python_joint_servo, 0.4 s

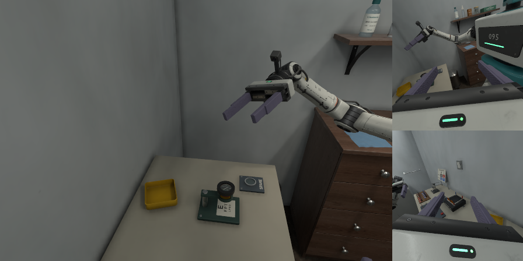R joints 33 71 -1 97 -57 60 -21, 536 -326 1175, 64 74 -21, 68 -67 -28, 84. L joints 43 33 -14 112 -55 88 -44, 337 58 1120, -31 -93 -22, -94 33 -8, 128. Torso joints 314. Camera 614 218 1448, 6 -86 -51, -100 -6 -2
right.servo_j([0.571, 1.244, -0.011, 1.697, -0.993, 1.054, -0.374])
right.gripper.move(0.084)
left.servo_j([0.747, 0.583, -0.249, 1.963, -0.959, 1.529, -0.759])
left.gripper.move(0.128)
torso.move(0.314)

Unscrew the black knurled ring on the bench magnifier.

right.servo_j([1.065, 1.092, -0.463, 1.526, -1.292, 1.405, -0.339])
